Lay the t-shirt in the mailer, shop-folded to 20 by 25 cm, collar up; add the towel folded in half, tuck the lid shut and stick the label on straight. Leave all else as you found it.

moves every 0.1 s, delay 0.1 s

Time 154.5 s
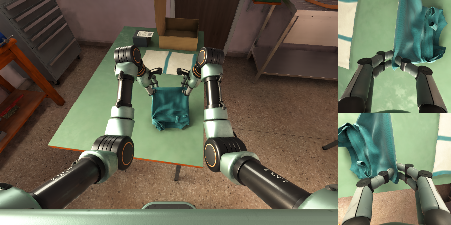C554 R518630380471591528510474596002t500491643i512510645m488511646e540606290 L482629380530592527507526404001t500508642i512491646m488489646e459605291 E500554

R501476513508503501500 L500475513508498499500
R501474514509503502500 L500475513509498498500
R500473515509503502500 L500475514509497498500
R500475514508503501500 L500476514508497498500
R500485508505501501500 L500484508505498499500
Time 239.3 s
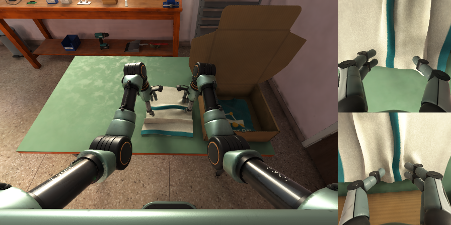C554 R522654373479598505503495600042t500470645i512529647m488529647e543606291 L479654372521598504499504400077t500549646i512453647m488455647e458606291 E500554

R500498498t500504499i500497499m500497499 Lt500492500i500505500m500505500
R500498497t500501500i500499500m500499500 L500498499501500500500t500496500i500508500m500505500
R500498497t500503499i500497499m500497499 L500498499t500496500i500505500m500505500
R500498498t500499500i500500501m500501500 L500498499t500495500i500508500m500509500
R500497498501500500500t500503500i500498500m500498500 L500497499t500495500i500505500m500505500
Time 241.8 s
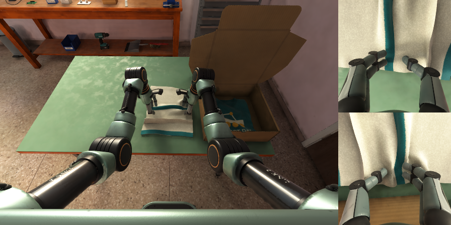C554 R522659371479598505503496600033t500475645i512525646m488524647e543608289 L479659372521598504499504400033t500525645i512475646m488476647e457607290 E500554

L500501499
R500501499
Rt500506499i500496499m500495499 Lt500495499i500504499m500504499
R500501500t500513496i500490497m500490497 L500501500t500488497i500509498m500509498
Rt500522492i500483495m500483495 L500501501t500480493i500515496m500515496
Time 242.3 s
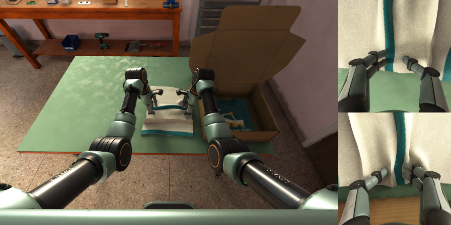C554 R522660371479598505503495600032t500475645i512524646m488524646e543608289 L479660372521598504499505400032t500525645i512476646m488476646e457607290 E500554

R500500500t500525489i500480493m500479493 Lt500476489i500519493m500520493
R500499501t500517492i500485495m500484495 L500499500t500483493i500515495m500516495
Rt500508498i500492499m500491499 L500499500t500494499i500507499m500508499
R500499501t500504500i500496500m500495500 L500499501t500502503i500499502m500503500
Rt500502501i500497500m500497500 Lt500503503i500497503m500502500
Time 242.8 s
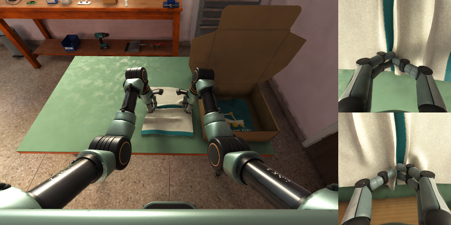C554 R522660372479598505503496600003t500491640i512511643m488511643e543607290 L479660373521598504499504400000t500504638i512494641m488490643e457606291 E500554

R500500500t500501501i500497500m500498500 L499499501t500505504i500496503m500500501
R500500501t500500501i500498500 Lt500508504i500494503m500496502
Rt500500501i500498500m500499500 L500500501t500510505i500493503m500494503
R500500501t500501500i500497499m500498500 Li500496502m500495503
Rt500504499i500495498m500497499 L500500500t500506503m500495503
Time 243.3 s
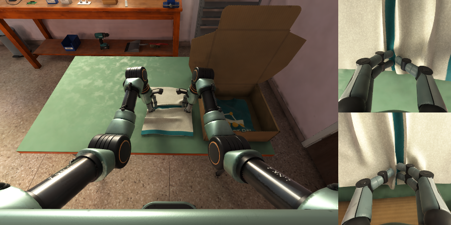C554 R522660373479598505503496600004t500490643i512512645m488510645e543606291 L479660374521598504499504400004t500510643i512488645m488490645e457605292 E500554

R501501501t500506498i500494498m500495499 L500500500t500504502m500496502
R501501501t500512495i500489496m500490496 L500501501t500496499i500504499m500501500
R500500501t500515493i500486495m500488495 L500501501t500490496i500508497m500506498
R500501501t500519490i500483493m500484493 L500501501t500483493i500513495m500511496
R500501502t500521488i500481491m500482492 L499501501t500481491i500515494m500514494
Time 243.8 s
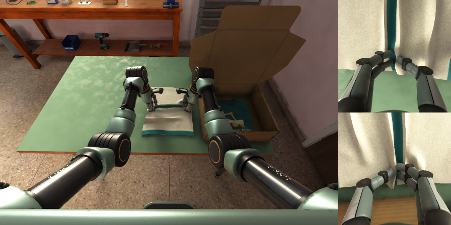C554 R522660374479598505503496600002t500491643i512511645m488510645e544605292 L479660374521598504499504400004t500511644i512489646m488490645e457604293 E500554

Rt500523487i500480490m500481491 L499500501t500484492i500512495m500514494
R500501501m500480491 Lt500485491i500512494m500515493
Rt500524486i500480490m500480490 L500500500t500482489i500515493m500517492
R500501500 L500500500t500481488i500516492m500517491
Ri500479490 L500499500
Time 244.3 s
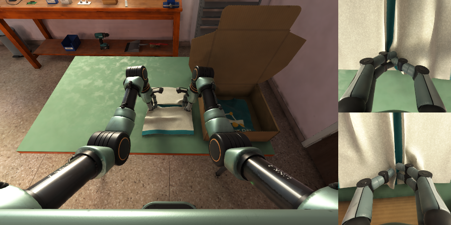C554 R522660375479598505503496600002t500491643i512511645m488509645e544605293 L479660375521598504499504400000t500501641i512497643m488496644e456604294 E500554

Lt500481487m500517491
Li500515492
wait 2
R500497499 L500495500m500517491
R500493499 L500491500
R500491499 L500489499
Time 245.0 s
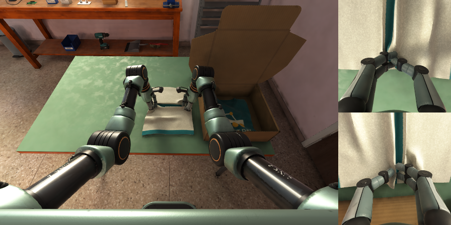C554 R522659375479598505503496600002t500491643i512510645m488510645e544604293 L479659375521598504499504400000t500499640i512498643m488500642e456603294 E500554

R500490499 L500489498t500483489i500515492
R499489498 L500490498
R499489498 L500491499m500513493
R500490499 L500491499t500489494i500510495m500508496
R501490500 L500492499t500504501i500499500m500496501
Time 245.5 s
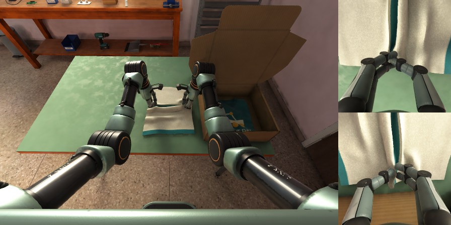C554 R522654375479598505503496600000t500491643i512509645m488509645e543604293 L479654375521598504499504400000t500498640i512498643m488501642e457603294 E500554

R501490499 L500493498t500513505i500491503m500488504
R500490499 L500492498t500514505i500491503
R500490498 L500493498t500515505i500489503m500487504
R500490499 L500493498t500509503i500494502m500492502
R500490499 L500493499t500509501i500492501m500491501
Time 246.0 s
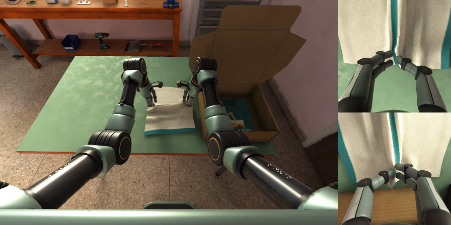C554 R522650374479598505503496600000t500491643i512509645m488509645e543604293 L479651375521598504499504400004t500511645i512489646m488490646e457603294 E500554

R500490499 L500494499t500504500i500496500m500496500
R500490499 L500495498t500509500i500491500m500491500
R500490499 L500495497t500502500i500497500m500498500
R500490499m500480490 L500496497t500510500i500490500m500490500
R500491499m500480490 L501496498i500492500m500492500
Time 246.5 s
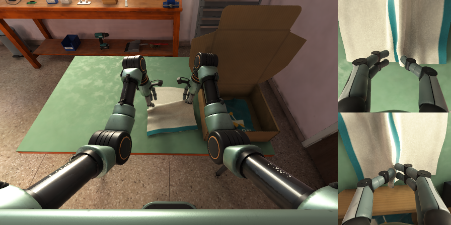C554 R522645375479598505503496600000t500492643i512508645m488509645e543603294 L479648374521598504499504400024t500521646i512480647m488480647e457603294 E500554

R500494499
hold
hold
hold
L500502497499500500500t500499500i500501500m500501500
L501505496498500500500
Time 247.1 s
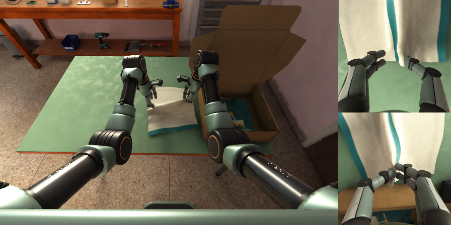C554 R522642375479598505503496600000t500492643i512508645m488509645e542602294 L479647374521598504499504400039t500529646i512472647m488472647e458603293 E500554

L502506496t500494499i500505499m500505499
L503506496498501500500t500496500i500504500m500504500
L503507495t500494499i500505499m500505499
L502506496499500500500t500487496i500511497m500511497
L501507496499500500500t500501500i500501500m500501500
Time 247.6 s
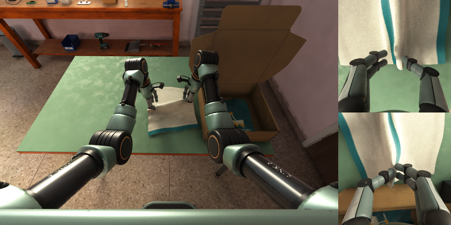C554 R522642375479598505503496600000t500492643i512508645m488509645e542602294 L480651372521598500499501400029t500523645i512477646m488477646e458603293 E500554

L500507498t500503501
L499508499
L500508499
L500508499
L500507499t500499500i500501500m500501500
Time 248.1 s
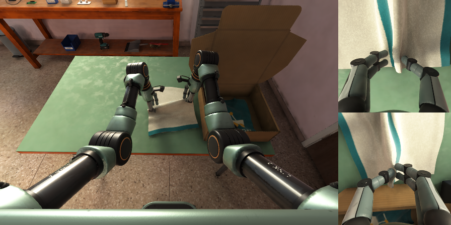C554 R522643375479598505503496600000t500492643i512508645m488509645e542602294 L481656372521598499499500400029t500524645i512478646m488478646e458603293 E500554

L500503498t500496499i500503499m500503499
L500500497t500497500i500503500m500503500
Lt500491497i500506498m500506498
L500499497t500483493i500513496m500513496
Lt500474487i500521492m500521492
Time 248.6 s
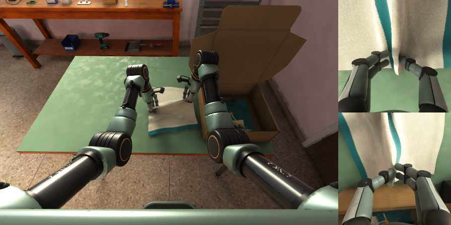C554 R522642375479598505503496600000t500492643i512508645m488509645e542602294 L481658372521598500499500400018t500518644i512482646m488482646e458604293 E500554

L500499497t500481491i500516494m500516494
Lt500507504i500495503m500496503
L500499498t500496500i500503500m500503500
L500499498t500485493i500512495m500513495
L500499497t500477487i500519491m500519491
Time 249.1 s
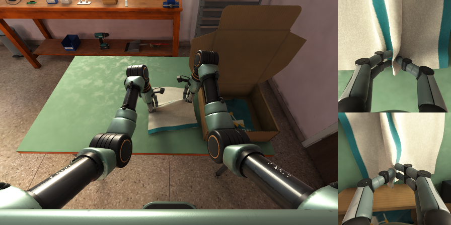C554 R522643375479598505503496600000t500492643i512508645m488509645e542602294 L481658371521598500499500400006t500511642i512488645m488488645e458605292 E500554

Lt500478488i500518492m500519492
L500499498
L500499498i500518492m500519491
L500499497t500478487i500519491
Lm500520490
hold
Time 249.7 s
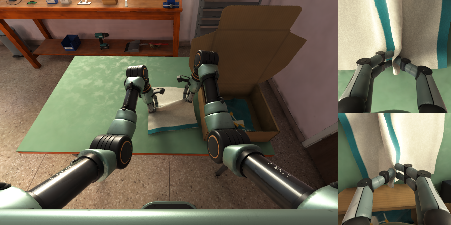C554 R522643375479598505503496600000t500492643i512508645m488509645e542602294 L481658370521598500499500400001t500508642i512491644m488490645e458605291 E500554

L500499498
hold
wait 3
R501497497501500501500 L498489500501500499500
L496479502502500498500
R500496496500499502500 L496476503
